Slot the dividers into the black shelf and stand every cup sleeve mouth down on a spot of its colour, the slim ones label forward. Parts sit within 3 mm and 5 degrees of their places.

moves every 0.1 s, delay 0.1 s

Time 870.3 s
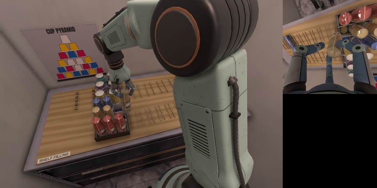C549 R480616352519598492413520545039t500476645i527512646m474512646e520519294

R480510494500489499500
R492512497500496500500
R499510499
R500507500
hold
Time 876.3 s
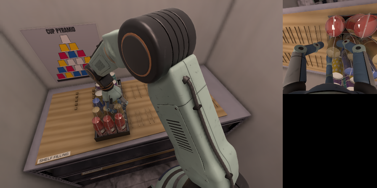C549 R471641348522597495408523532044t500471646i527513646m472513646e507529301

Ri504504500m497505500
Ri502502500m499502500
hold
hold
hold
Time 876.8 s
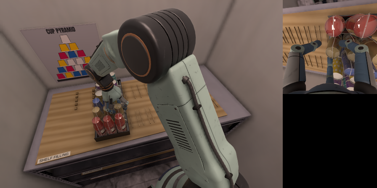C549 R471641348522597495408523532055t500465647i531518646m469518646e507529302

hold
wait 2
R500495500
R500489500
R502481501
R507476503500501500500
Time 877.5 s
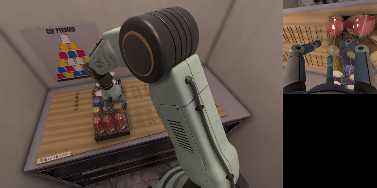C549 R471638348522597495408523532055t500465647i531518646m469518646e508528301

R520479509500507500500
R533486516500514500500
R545493522501527501500
R549499524501540502500
R548503524502548502500
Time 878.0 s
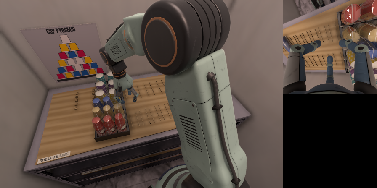C549 R487630356518598489422521559055t500465647i531518646m469518646e517524300

R545505521502550502500
R541506519502550501500
R541506519503551500500i500499500
R542507519503552500500
R541508519503551500500
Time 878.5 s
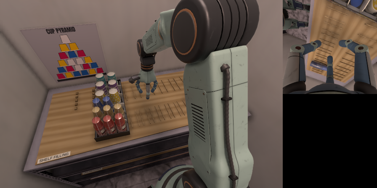C549 R513633368500599484514516598055t500465647i531518646m469518646e532524307

R541509519503551499500
R540508519503551498500
R540508518503551498500
R540509518502550497500
R541509518502551497500
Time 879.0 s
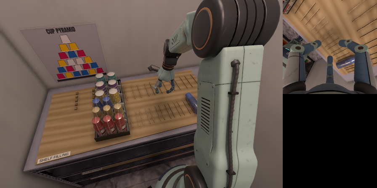C549 R535638379491599493590511543055t500465647i531517646m469518646e541525312

R540508519502552497500
R540509519501552497500
R539510519500551496500
R540510519499552496500
R540510520499551497500
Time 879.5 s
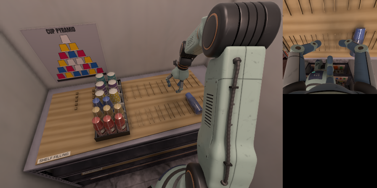C549 R555643389495600500590505457055t500465647i531517646m469518646e548529317

R542512521499549497500
R546515522499547497500
R546518522499535498500
R541520520499522499500
R526521513500511499500
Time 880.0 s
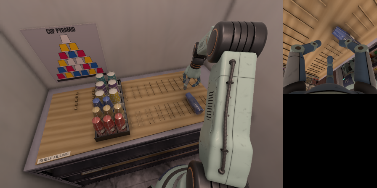C549 R581652401499600499529499404055t500465647i531517646m469518646e561544330

R513521506
R504515502
R501508501
R500504500500500500500
hold
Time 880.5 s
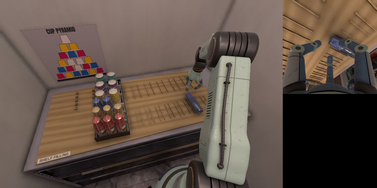C549 R585659403500600500526500403055t500465647i531517646m469518646e564549333

hold
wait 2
R500505500t500498500i501501500m499500500
R500512500
R500521501
R500528501500501500500
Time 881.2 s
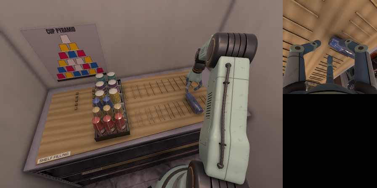C549 R585661403500600499526500403056t500464647i532518646m469518646e564550334

R499528500
R499522500
R500514500
R500509500
R500504500
